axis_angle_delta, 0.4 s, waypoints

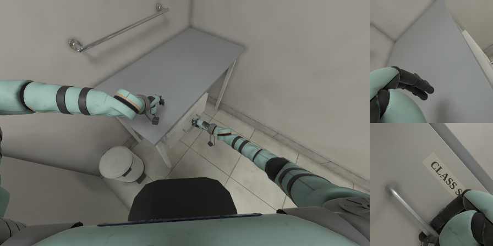R 519 -82 58, 40 50 -77, 49 59 64, 0, tips 8 36 103, 15 38 102, 4 43 103. L 462 91 293, 8 -3 -100, -93 36 -9, 70, tips 13 2 104, 18 -81 106, 4 -81 105. Base. Head -3 52. Camera 139 -6 732, 50 -3 -86, -5 -100 1

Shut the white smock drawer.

right position: 0.6 1.0 0.5; rotation: -0.01 -0.32 0.95 0.2; thumb: 0.8 2.5 -1.3; index: 0.1 -0.8 -0.4; middle: 0.0 -0.3 -0.2
left position: 0.0 0.1 0.0; rotation: -0.83 -0.55 -0.08 0.1; gripper: 7.0; thumb: 0.0 0.0 0.0; middle: 0.0 0.0 0.0
base: 0.0 0.0 0.0
